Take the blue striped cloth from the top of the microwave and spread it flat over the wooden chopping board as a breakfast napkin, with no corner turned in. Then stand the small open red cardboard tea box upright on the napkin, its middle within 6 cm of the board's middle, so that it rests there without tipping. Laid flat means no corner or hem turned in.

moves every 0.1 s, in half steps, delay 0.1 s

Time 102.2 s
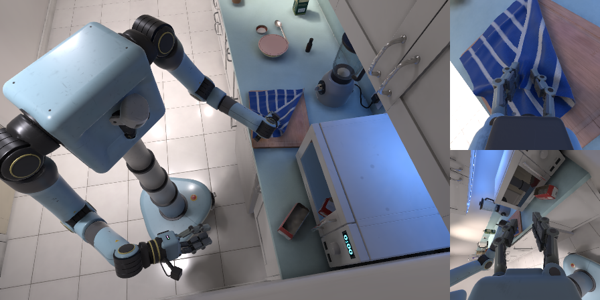C563 R483711286585537536490580441030e373725302 L558778434533567567573527437024e472720433

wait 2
L503500499501504504496
L505500498502506507490
L506500496502506505490
L505498498501502503490
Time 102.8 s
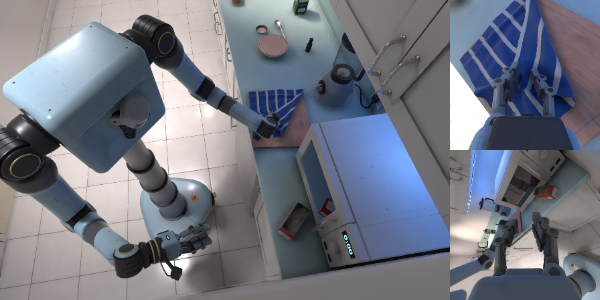C563 R483711286585537536490580441030e373725302 L559778433533567566571529436024e472720433

L503494499
L500490500
L500488500
L499488502500500500503
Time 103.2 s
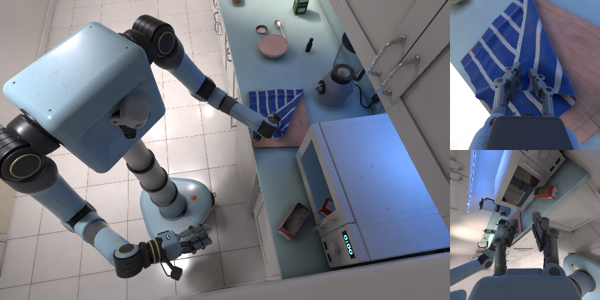C563 R483711286585537536490580441030e373725302 L559777433532567566570530435014e473720433

L499490502
hold
hold
hold
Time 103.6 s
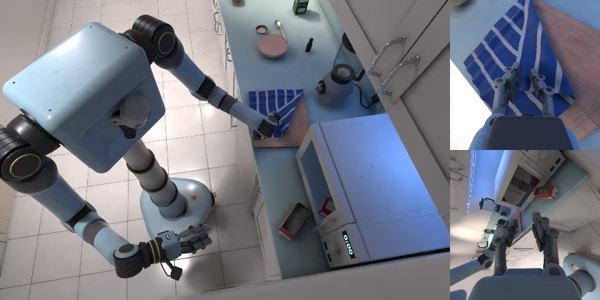C563 R483711286585537536490580441030e373725302 L559775433532567566570530435017e473720434

L496498499496490494526
L491498501489478490540
L483496505484470486539
L478498509482468485500
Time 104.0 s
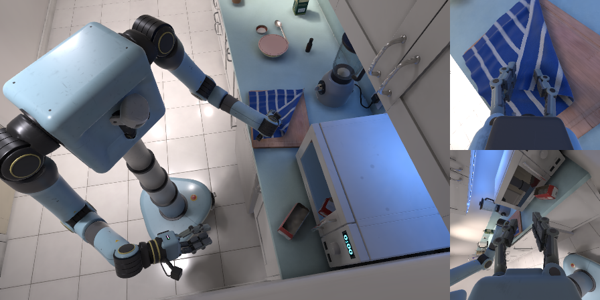C563 R483711286585537536490580441030e373725302 L558775433529569566577523441042e473719434

L478508507484468486500
L485516505485470488500
L491520501490482492500
L497516501
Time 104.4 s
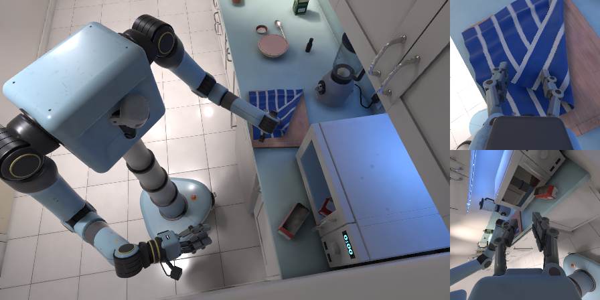C563 R483711286585537536490580441030e373725302 L555777434522574563590510457062e473719437

L497510501
L497506501
hold
hold
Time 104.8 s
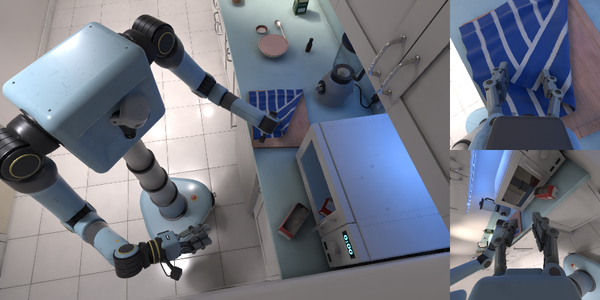C563 R482711286585537536490580441030e373725302 L554778435522574563590509458062e473719437

L500504500
L500500500
L498494499
L497492501498498499506
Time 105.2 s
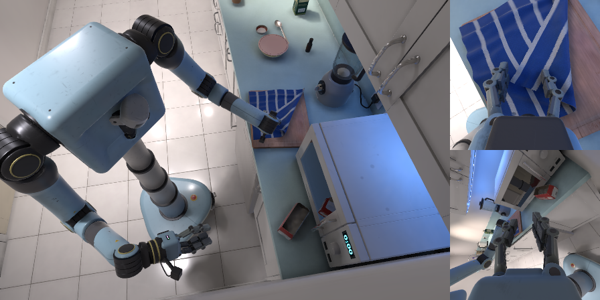C563 R483711286585537536490580441030e373725302 L554778434522574563590509458062e473719437

L495494502
L495500502501498498500
L497508501
L500510500
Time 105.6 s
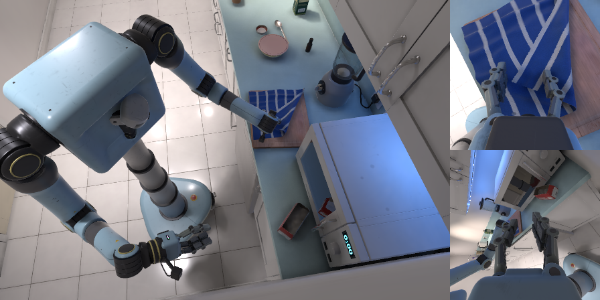C563 R483711286585537536490580441030e373725302 L554778435522574563591508459068e473719437

L500506500
L497504501499500502490
L493502502499502502490
L490502503499504502490
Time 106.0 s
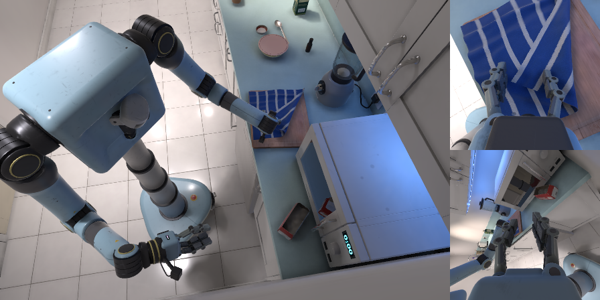C563 R482711286585537536490580441030e373725302 L553779435521574564591509459066e473719437

L490502503499504502490
L489502502501504504490
L489502502501506504490
L490502503502508505490
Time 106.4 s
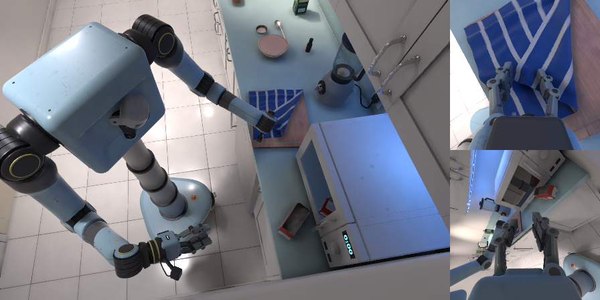C563 R483711286585537536490580441030e373725302 L551778435522574563589512456043e471719439

L490502505502508507490
L490502503502510507490
L492502504502510507490
L495502502502508507500
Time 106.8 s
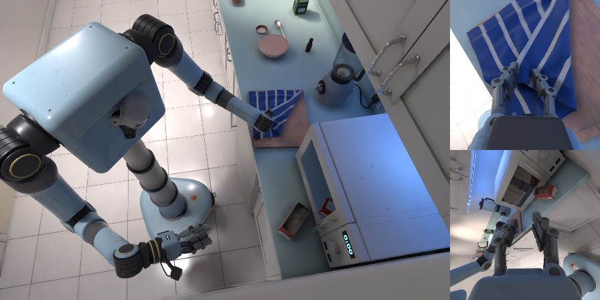C563 R483711286585537536490580441030e373725302 L549778436522574563585517450024e469719440

hold
hold
L500500500504502512500
L503498499507502522500
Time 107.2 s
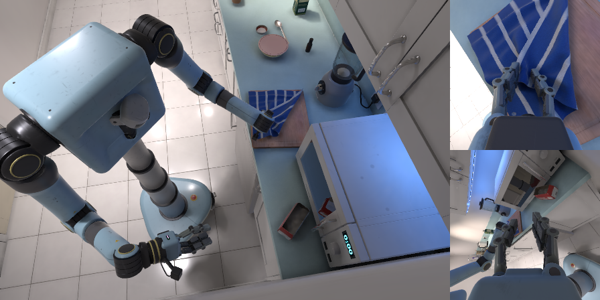C563 R483711286585537536490580441030e373725302 L549778436520574564583521449024e470719440

L505498498510500531500
L505498498512500536500
L505498498514500539500
L505496498512500538500
